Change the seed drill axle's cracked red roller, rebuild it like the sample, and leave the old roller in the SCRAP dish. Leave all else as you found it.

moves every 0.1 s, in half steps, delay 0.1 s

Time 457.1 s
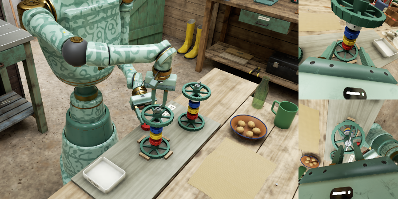C536 R520674475500600500401500513031e449614460 L514707483537537415408500460070e476684598

R500518502 L520522439e543486440
L515514460e532486460
L507506479e520490478
hold
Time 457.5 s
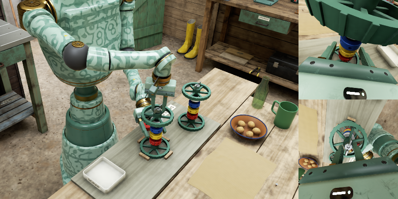C536 R520678475500600500401500513031e449616460 L519711472537538415408500460070e482681589

L500500500
L500500500500500500474
hold
hold
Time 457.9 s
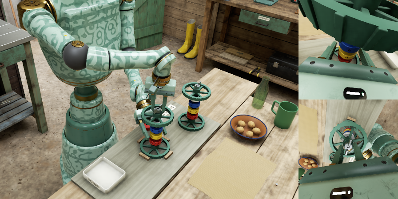C536 R520678475500600500401500513031e449616460 L519711471537538415408500460064e483681588

hold
hold
R498500500500484500500 L498500501
R498500500500458500500 L498502501500500500490
R500498500500438500500
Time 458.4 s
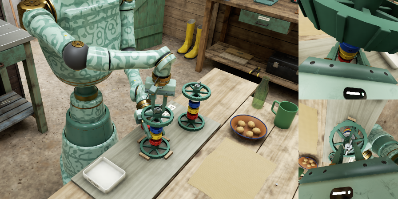C536 R520678475500600500400500508031e449616460 L519711471537538415408500460051e483681588

R500498502502428500500
R500500502501420502500
R500500502501414502533
R500500502500434500500
